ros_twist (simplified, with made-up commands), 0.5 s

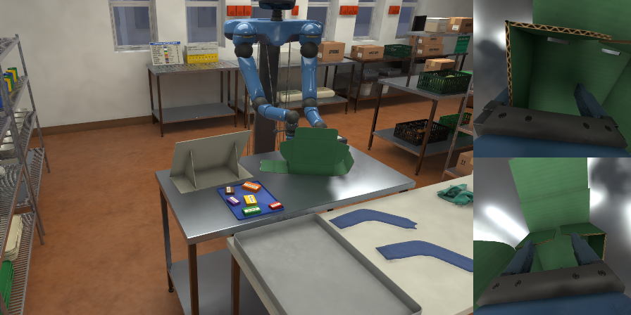R 576 -30 88, 2 0 -100, -96 27 -2, 73. L 566 142 14, 2 -1 -100, 97 -26 2, 93. Base. Camera 2341 -632 927, -89 15 -42, 16 99 2

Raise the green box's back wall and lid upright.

right_twist: {linear: {x: -0.035, y: 0.011, z: -0.011}, angular: {x: 0.00, y: 0.00, z: 0.00}}
right_gripper: {position: 0.072}
left_twist: {linear: {x: 0.000, y: 0.000, z: 0.004}, angular: {x: 0.00, y: 0.00, z: 0.00}}
left_gripper: {position: 0.094}
cmd_vel: {linear: {x: 0.000, y: 0.000}, angular: {z: 0.000}}
